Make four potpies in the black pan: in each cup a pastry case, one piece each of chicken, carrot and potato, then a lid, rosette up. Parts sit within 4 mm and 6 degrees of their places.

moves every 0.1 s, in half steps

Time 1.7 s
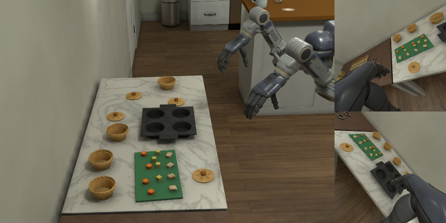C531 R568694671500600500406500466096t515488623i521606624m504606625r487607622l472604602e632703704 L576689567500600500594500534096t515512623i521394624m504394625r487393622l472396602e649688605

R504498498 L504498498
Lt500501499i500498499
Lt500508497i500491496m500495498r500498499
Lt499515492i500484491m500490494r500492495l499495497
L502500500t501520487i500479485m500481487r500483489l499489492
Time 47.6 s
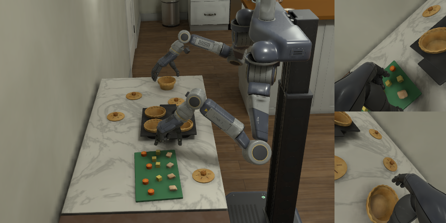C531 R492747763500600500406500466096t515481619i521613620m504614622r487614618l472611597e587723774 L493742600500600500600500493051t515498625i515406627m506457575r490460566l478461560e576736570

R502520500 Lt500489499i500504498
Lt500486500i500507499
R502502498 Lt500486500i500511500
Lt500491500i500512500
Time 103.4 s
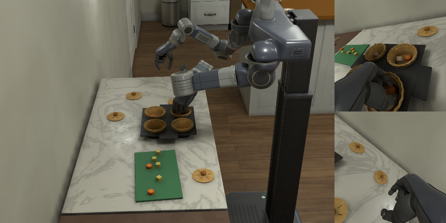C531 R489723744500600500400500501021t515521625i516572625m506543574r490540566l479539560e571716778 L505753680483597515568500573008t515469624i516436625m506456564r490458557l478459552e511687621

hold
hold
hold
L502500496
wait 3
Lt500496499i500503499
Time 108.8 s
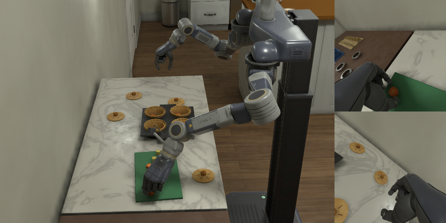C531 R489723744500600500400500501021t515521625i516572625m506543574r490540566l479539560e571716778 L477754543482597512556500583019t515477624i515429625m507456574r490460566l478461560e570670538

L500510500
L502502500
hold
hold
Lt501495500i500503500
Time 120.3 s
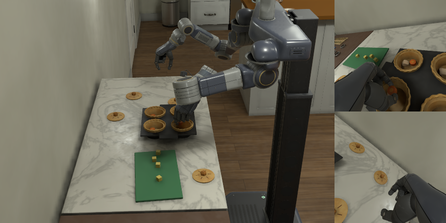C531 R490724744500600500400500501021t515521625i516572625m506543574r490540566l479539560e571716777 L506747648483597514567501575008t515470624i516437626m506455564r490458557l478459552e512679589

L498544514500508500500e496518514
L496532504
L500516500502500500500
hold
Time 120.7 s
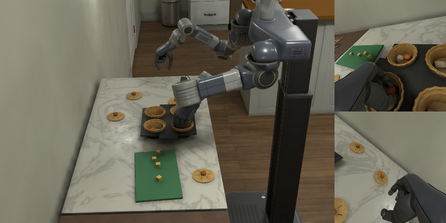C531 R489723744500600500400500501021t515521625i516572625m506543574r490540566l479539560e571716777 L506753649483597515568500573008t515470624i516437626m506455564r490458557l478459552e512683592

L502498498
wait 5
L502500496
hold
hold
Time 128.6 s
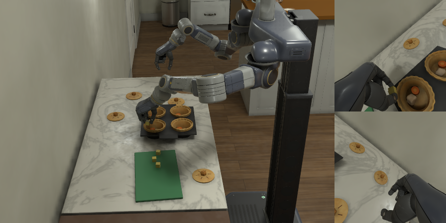C531 R489723744500600500400500501021t515521625i516572625m506543574r490540566l479539560e571716778 L472739640503599513597500474005t515469624i516441626m507455565r490459558l478459552e532662559

L513500596500536500500e457506545
L517504598500538500500e455512553
L523508600502536500500e457518555
L525512600502536500500e457522563
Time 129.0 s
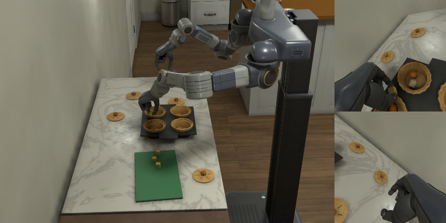C531 R489723744500600500400500501021t515521625i516572625m506543574r490540566l479539560e571716778 L476740663508599512585500448005t515469624i516441626m507455565r490459558l478459552e522665570

L525520594500532500500e461522563
L525528580500526500500e469526554
L521538554502520502500e479534540
L514544530502512502500e486534528
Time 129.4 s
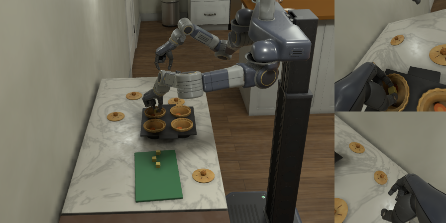C531 R489723744500600500400500501021t515521625i516572625m506543574r490540566l479539560e571716778 L480748678509599510574500433005t515469624i516441626m507455565r490459558l478459552e515670582

L510540514500506500500
L506532504500502500500
L504516500
hold
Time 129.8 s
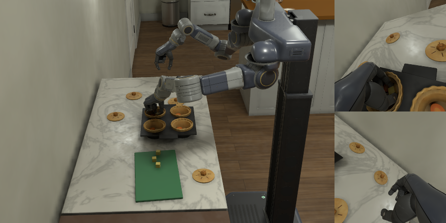C531 R489723744500600500400500501021t515521625i516572625m506543574r490540566l479539560e571716778 L481753679509599510573500432005t515469624i516441626m507455565r490459558l478459552e514675585

hold
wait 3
L500498496
hold
hold
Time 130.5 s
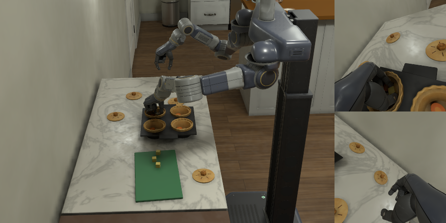C531 R489723744500600500400500501021t515521625i516572625m506543574r490540566l479539560e571716778 L481753679509599510573500432005t515469624i516441626m507455565r490459558l478459552e514675584

hold
L504500498t501496499i501504499
L504502498t500499500i500501500
Lt500502500i500498500
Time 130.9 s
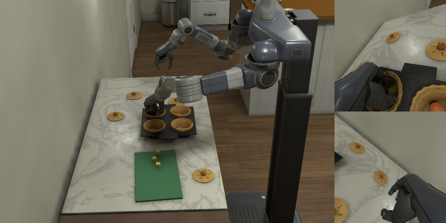C531 R489723744500600500400500501021t515521625i516572625m506543574r490540566l479539560e571716778 L481754679509599510573500432007t515469624i516440626m507455565r490459558l478459552e514675584

L500496498t500503500i500497500
L500482498t500503500i500497500
L500468494
L500458486500498500500t500499500i499497500m500501503r500501502l500502502e506472488
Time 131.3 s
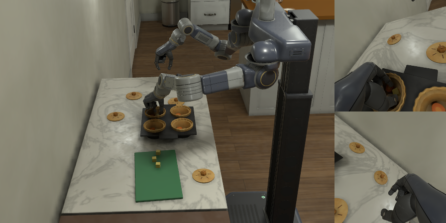C531 R489724744500600500400500501021t515521625i516572625m506543574r490540566l479539560e571716778 L480749678509599510573500432011t515472624i516437626m507455565r490459558l478459552e514674583

L498452476500494500500t500499500m500501504r500502503l500501503e510468480
L501456450502490502500r500501506l500500504e521470460
L503466424502486502500m499502504l500501503e535472437
L505478406502482502500m499501504l500500502e545480429
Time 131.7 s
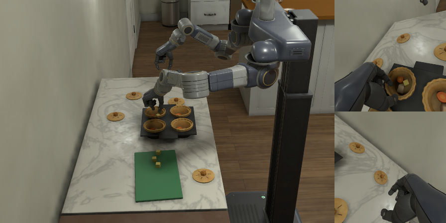C531 R489724744500600500400500501021t515521625i516572625m506543574r490540566l479539560e571716778 L480741666507599511579501439010t515471624i515435626m506457570r490460563l478460556e519666574

L507484398502480502500r500500502l500500502e555480425
L507492396502478502500m500500502r500500502l501500502e559490429
L507498398502478504500m500499502r500500502e563494433
L507502398502476504500
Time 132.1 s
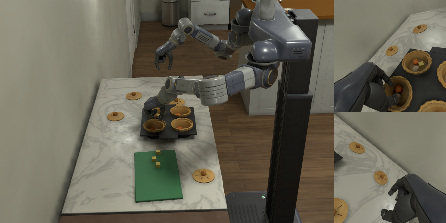C531 R489723744500600500400500501021t515521625i516572625m506543574r490540566l479539560e571716777 L481739643502599514588505453010t515471624i515434626m506457573r490460566l479460558e533663558

L507504398500476502500l500501501
L509508398500478502500m500499501e569500453
L507512398502478502500e573502455
L507516402502480502500e569506463
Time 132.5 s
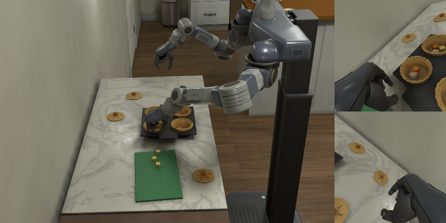C531 R489723744500600500400500501021t515521625i516572625m506543574r490540566l479539560e571716778 L482741620498599516595507470011t515471624i515434626m506456574r490460566l478461559e549664546

L507520412500482504500e562510471
L505526426500486502500
L503526444500488502500
L501526464500492502500
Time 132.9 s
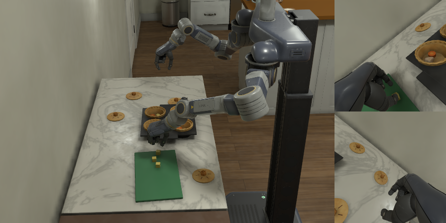C531 R489723744500600500400500501021t515521625i516572625m506543574r490540566l479539560e571716778 L482747605494599516598509480011t515471624i515434626m506456574r490460566l478461559e561667540

L502522482500496500500
L502512494
L502504500
hold
hold
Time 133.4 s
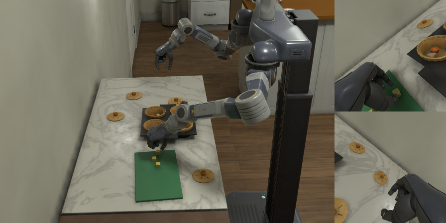C531 R489723744500600500400500501021t515521625i516572625m506543574r490540566l479539560e571716778 L482750604495599515598508481011t515471624i515434626m506456574r490460566l478461559e563670540

hold
hold
hold
L502498502
L502498502500498500500
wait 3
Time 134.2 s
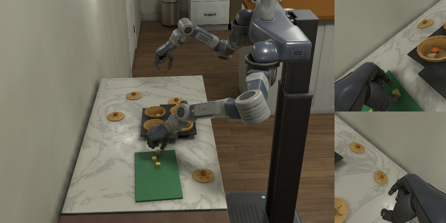C531 R489723744500600500400500501021t515521625i516572625m506543574r490540566l479539560e571716778 L482750604494599515598508482011t515471624i515434626m506456574r490460566l478461559e563671540

L502510498t500504500i500497499
L502522498
L502524500i500497500
L500520500
